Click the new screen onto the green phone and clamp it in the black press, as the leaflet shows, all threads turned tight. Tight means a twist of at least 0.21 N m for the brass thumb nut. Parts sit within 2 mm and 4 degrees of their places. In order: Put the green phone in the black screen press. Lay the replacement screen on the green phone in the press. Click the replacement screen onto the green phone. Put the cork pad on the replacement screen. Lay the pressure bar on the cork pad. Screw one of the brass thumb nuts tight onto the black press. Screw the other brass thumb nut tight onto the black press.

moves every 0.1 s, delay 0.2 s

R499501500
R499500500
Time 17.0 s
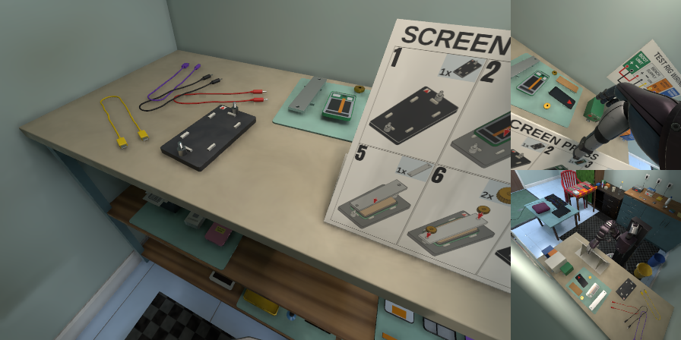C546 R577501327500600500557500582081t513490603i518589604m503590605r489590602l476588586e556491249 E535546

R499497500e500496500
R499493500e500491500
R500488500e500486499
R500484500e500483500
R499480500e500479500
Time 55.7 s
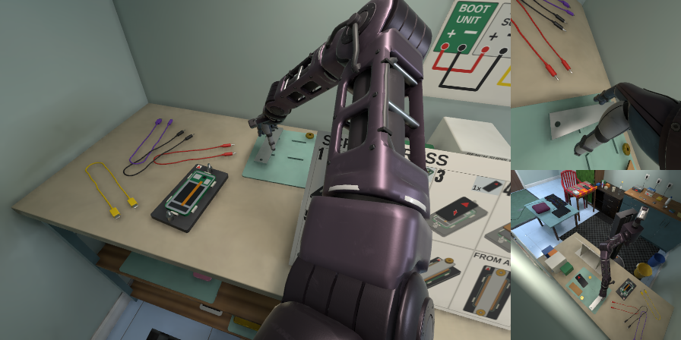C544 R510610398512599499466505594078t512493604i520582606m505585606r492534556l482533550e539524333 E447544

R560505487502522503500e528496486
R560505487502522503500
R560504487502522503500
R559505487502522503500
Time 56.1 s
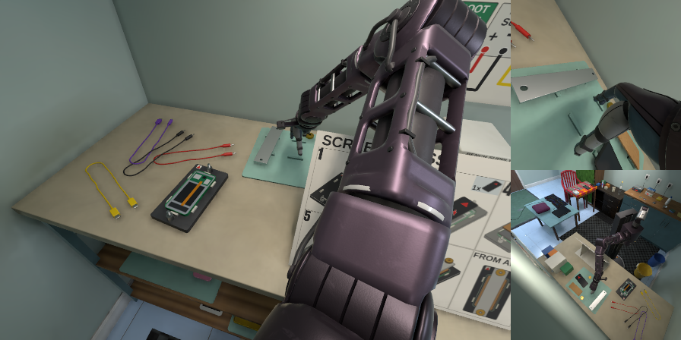C544 R534612395508600499496501600078t512493604i520582606m505585606r492534556l482533550e550522328 E447544

R559505487502522503500i500503499
R558504488502522503500
R548507490502518502500
R531514493501512501500
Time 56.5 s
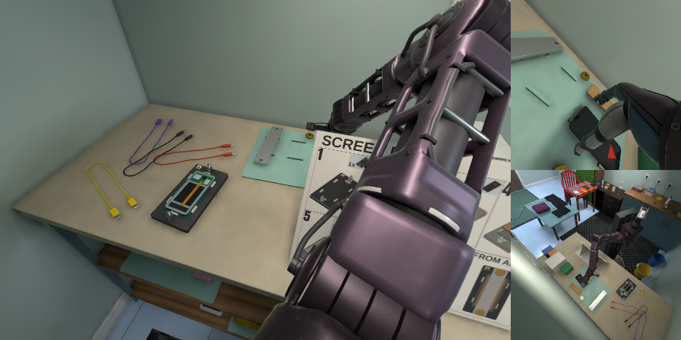C544 R557614390502600500525500597078t512493604i520583606m505585606r492534556l482533550e559522322 E447544

R514517496
R504512499500502500500
hold
hold
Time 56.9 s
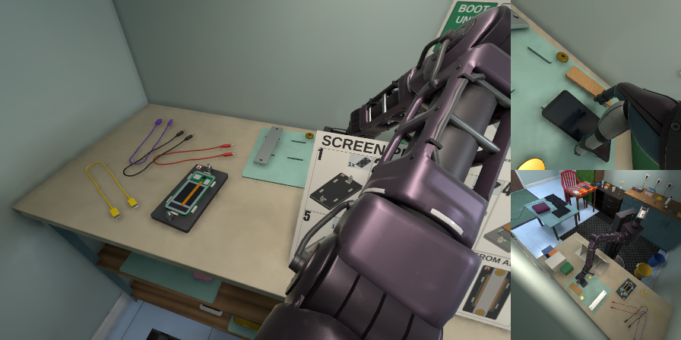C544 R568618388500600501539499592078t512493604i520583606m505585606r492534556l482533550e564525320 E447544

hold
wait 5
R501504498496500501500
R502508498493500502500
R503511499491500503500
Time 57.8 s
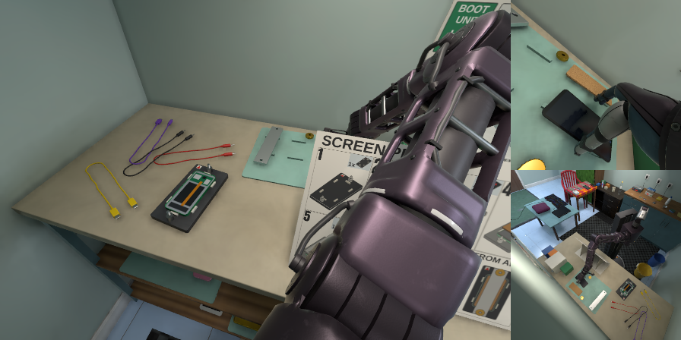C544 R568619388500600501539499592078t512493604i520583606m505585606r492534556l482533550e565526321 E447544

R501511500494500503500e482504514
R499511499497500502500e490505508
R497509495e496502503
R496505491e496497501
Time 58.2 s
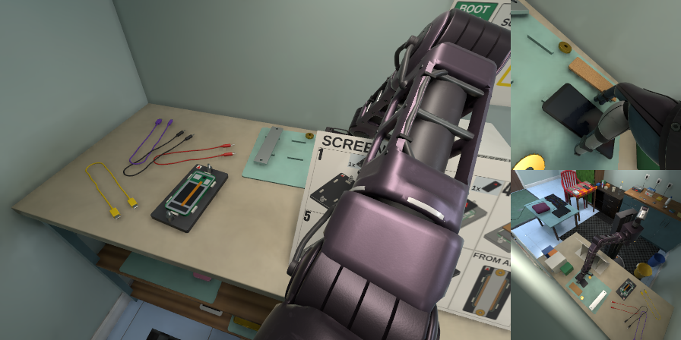C544 R569622388497600491539509592078t512493604i520583606m505585606r492534556l482533550e558526326 E447544

R495502489e499494498
R494502488m500499500
R495502488
R495502487m500498500
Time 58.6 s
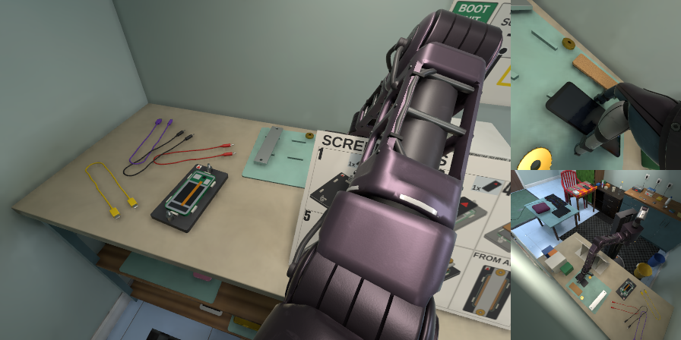C544 R568624386496600491539510592079t512493604i520583606m505587605r492534556l482533550e556526326 E447544

R494501487i500503499m500497500
R494501488
R496501490i500503499
Ri500503498
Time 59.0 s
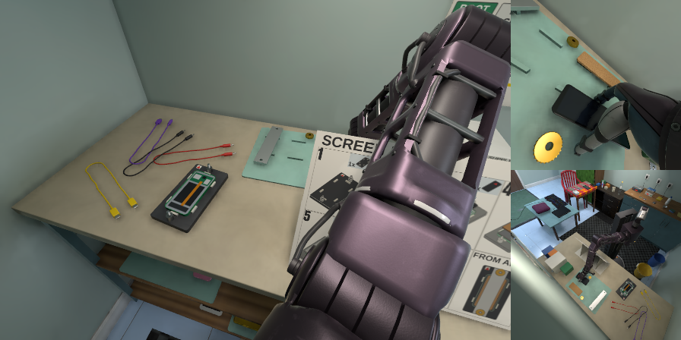C544 R566624382496600491539510592079t512493604i520584606m506587605r492534556l482533550e561525323 E447544

Ri500502498
R499501499i500502498
Ri501502498m499499500
R499501500i501504497
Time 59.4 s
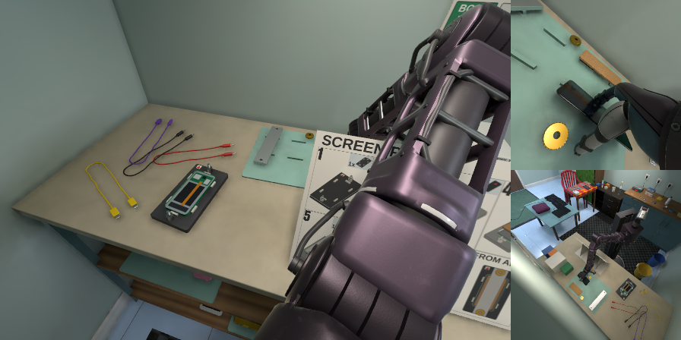C544 R566624379496599491539510592079t512493604i520585606m506585605r492534556l482533550e562525322 E447544

R500501501501500500500i501505497
R501501503503500499500
R501503502507500497500i500500501
R500504501510500495500i500497502m501500500
